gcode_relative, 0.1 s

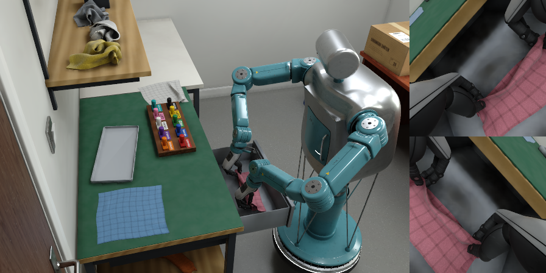R 467 -91 680, -39 -3 -92, 92 8 -39, 0, tips 15 31 124, 21 44 123, 4 45 124. L 468 95 680, -38 3 -92, -92 8 38, 0, tips 19 -46 122, 22 -61 125, 4 -54 123. Base. Camera 933 1130 1901, -20 -77 -61, -97 24 1

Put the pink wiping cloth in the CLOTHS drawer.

T1 G91 G1 X2.0 Y-0.1 Z-1.1
T2 G91 G1 X2.2 Y-0.5 Z-1.7
